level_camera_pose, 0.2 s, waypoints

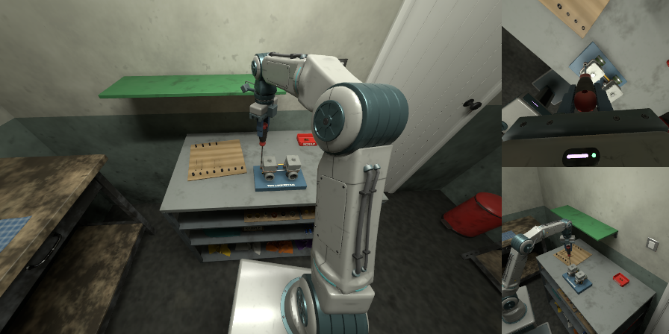R 47 374 556, 1 100 -1, 59 0 81, 31. Camera 672, 0 72 69, 100 0 0
R512593389501600499559500581031

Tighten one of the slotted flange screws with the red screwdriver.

R512594389502600500513500599023
